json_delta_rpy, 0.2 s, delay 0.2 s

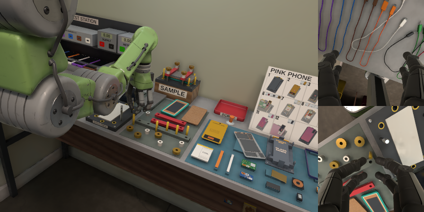R 542 -80 71, 0 0 -100, 34 94 0, 17, tips 18 -16 146, 18 16 146, -18 16 147, -18 -16 147. L 496 480 146, 0 0 -100, 50 -87 0, 126, tips 18 74 147, 18 -74 147, -18 -74 147, -18 74 147. Base. Camera -100 -525 498, 77 43 -46, 54 -84 11

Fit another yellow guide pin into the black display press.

{"right": {"position": {"x": 0.9, "y": -0.2, "z": -8.4}}}
